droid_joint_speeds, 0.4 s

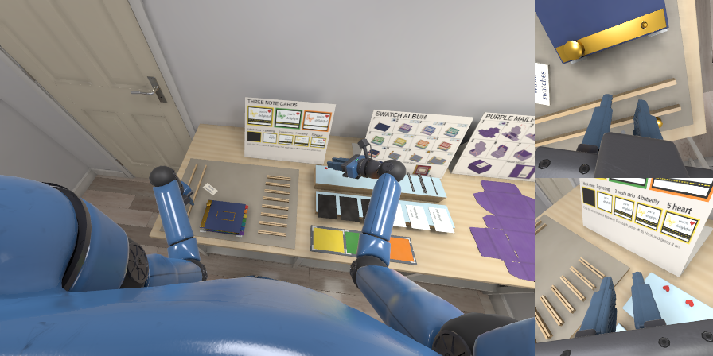R joints 11 17 92 49 -83 126, 630 -151 197, 46 67 -58, 78 -62 -10, 22. L joints 34 1 108 0 -109 -149, 376 414 79, 0 0 -100, -91 42 0, 29. Torso joints 730. Base. Head 11 57. Camera 99 14 843, 53 11 -84, 20 -98 0

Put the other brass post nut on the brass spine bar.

[0.00, 0.00, 0.00, 0.00, 0.00, 0.00, 0.76, 0.32, 0.06, -0.08, 0.00, 0.03, 0.39, 0.69, 0.000, 0.000, 0.000, 0.000, 0.00, 0.00]
